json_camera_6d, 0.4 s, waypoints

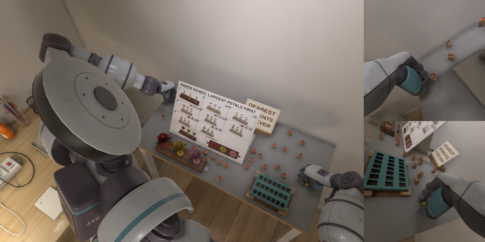R 571 287 1179, 8 56 82, -45 -72 53, 20, tips 21 38 153, 34 78 154, 9 78 154. L -70 -129 1523, 8 56 82, -49 74 -46, 3, tips 22 -46 153, 33 -69 155, 9 -69 155. Base. Camera 1200, -8 -56 -82
{"right": {"position": [0.571, 0.287, 1.179], "rotation": [-0.891, 0.408, -0.198, -0.447, -0.718, 0.534], "gripper": 0.020, "thumb": [0.021, 0.038, 0.153], "index": [0.034, 0.078, 0.154], "middle": [0.009, 0.078, 0.154]}, "left": {"position": [-0.070, -0.129, 1.523], "rotation": [0.868, 0.369, -0.333, -0.491, 0.739, -0.461], "gripper": 0.003, "thumb": [0.022, -0.046, 0.153], "index": [0.033, -0.069, 0.155], "middle": [0.009, -0.069, 0.155]}, "base": [0.000, 0.000, 0.000]}

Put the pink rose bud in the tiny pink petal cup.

{"right": {"position": [0.571, 0.287, 1.179], "rotation": [-0.891, 0.408, -0.198, -0.447, -0.718, 0.534], "gripper": 0.020, "thumb": [0.021, 0.038, 0.153], "index": [0.034, 0.078, 0.154], "middle": [0.009, 0.078, 0.154]}, "left": {"position": [-0.078, -0.147, 1.482], "rotation": [0.816, 0.440, -0.376, -0.574, 0.699, -0.427], "gripper": 0.000, "thumb": [0.022, -0.052, 0.151], "index": [0.033, -0.066, 0.154], "middle": [0.009, -0.066, 0.153]}, "base": [0.000, 0.000, 0.000]}
